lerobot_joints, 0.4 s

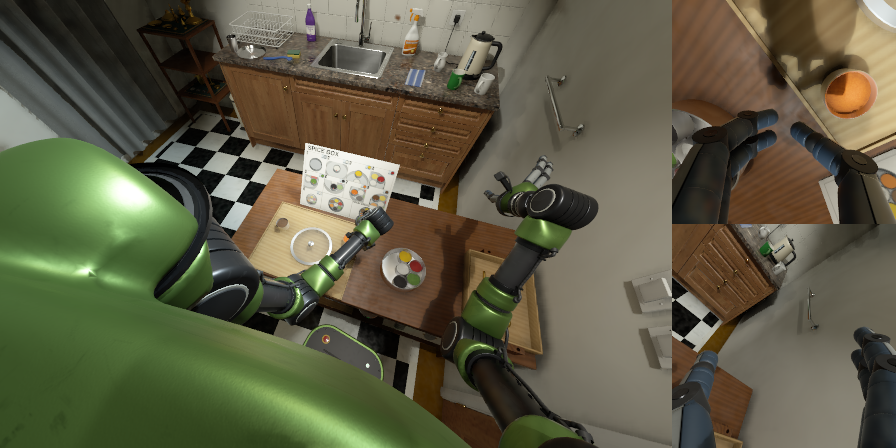R joints 0 23 115 16 -100 25, 718 -196 1251, 96 -3 -29, 24 -45 86, 126, tips 0 -75 146, 12 74 147, -12 74 147. L joints -17 7 91 -31 -87 -109, 512 134 887, -8 -10 -99, 55 82 -13, 12, tips 0 15 145, 12 -14 146, -12 -14 146. Torso joints 738. Base. Camera 94 33 1729, 45 25 -86, 49 -87 0
{"right_j1.pos": 0.0, "right_j2.pos": 22.8, "right_j3.pos": 114.9, "right_j4.pos": 15.8, "right_j5.pos": -100.4, "right_j6.pos": 25.2, "right_grip.pos": 100, "right_thumb_x.pos": 0.0, "right_thumb_y.pos": -74.9, "right_thumb_z.pos": 145.6, "right_index_x.pos": 11.5, "right_index_y.pos": 73.7, "right_index_z.pos": 146.7, "right_middle_x.pos": -11.5, "right_middle_y.pos": 73.7, "right_middle_z.pos": 146.7, "left_j1.pos": -16.6, "left_j2.pos": 6.6, "left_j3.pos": 90.8, "left_j4.pos": -31.0, "left_j5.pos": -87.2, "left_j6.pos": -108.8, "left_grip.pos": 9, "left_thumb_x.pos": 0.0, "left_thumb_y.pos": 15.0, "left_thumb_z.pos": 145.4, "left_index_x.pos": 11.5, "left_index_y.pos": -14.1, "left_index_z.pos": 146.5, "left_middle_x.pos": -11.5, "left_middle_y.pos": -13.9, "left_middle_z.pos": 146.5, "t1.pos": 738.2, "forward.pos": 0.0, "left.pos": 0.0, "turn_left.pos": 0.0}

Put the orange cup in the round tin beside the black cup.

{"right_j1.pos": 0.0, "right_j2.pos": 22.8, "right_j3.pos": 114.9, "right_j4.pos": 15.8, "right_j5.pos": -100.4, "right_j6.pos": 25.3, "right_grip.pos": 100, "right_thumb_x.pos": 0.0, "right_thumb_y.pos": -74.8, "right_thumb_z.pos": 145.6, "right_index_x.pos": 11.5, "right_index_y.pos": 73.6, "right_index_z.pos": 146.8, "right_middle_x.pos": -11.5, "right_middle_y.pos": 73.6, "right_middle_z.pos": 146.8, "left_j1.pos": -5.1, "left_j2.pos": 6.7, "left_j3.pos": 88.8, "left_j4.pos": -27.0, "left_j5.pos": -74.5, "left_j6.pos": -126.5, "left_grip.pos": 9, "left_thumb_x.pos": 0.0, "left_thumb_y.pos": 14.7, "left_thumb_z.pos": 145.7, "left_index_x.pos": 11.5, "left_index_y.pos": -13.4, "left_index_z.pos": 146.7, "left_middle_x.pos": -11.5, "left_middle_y.pos": -13.3, "left_middle_z.pos": 146.7, "t1.pos": 738.3, "forward.pos": 0.1, "left.pos": 0.0, "turn_left.pos": 0.0}
